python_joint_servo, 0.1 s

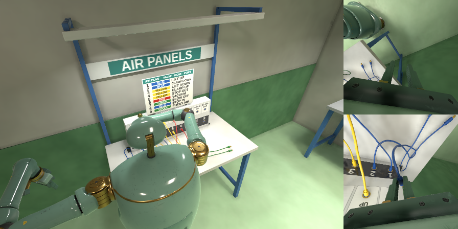R joints 104 24 -97 100 97 -78 73, 538 -26 236, 38 23 -89, -50 87 1, 14. L joints 83 106 -68 114 137 -105 3, 327 499 277, 15 -14 -98, 65 76 -1, 31. Torso joints 338. Base. Camera -462 118 1079, 77 -33 -55, -42 -91 -4
right.servo_j([1.808, 0.427, -1.702, 1.754, 1.696, -1.357, 1.268])
right.gripper.move(0.014)
left.servo_j([1.454, 1.842, -1.179, 1.996, 2.392, -1.840, 0.057])
left.gripper.move(0.031)
torso.move(0.338)
base.move(0.000, 0.000, 0.000)

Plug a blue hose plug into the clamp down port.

right.servo_j([1.858, 0.352, -1.749, 1.671, 1.705, -1.429, 1.529])
right.gripper.move(0.000)
left.servo_j([1.454, 1.842, -1.179, 1.996, 2.392, -1.840, 0.056])
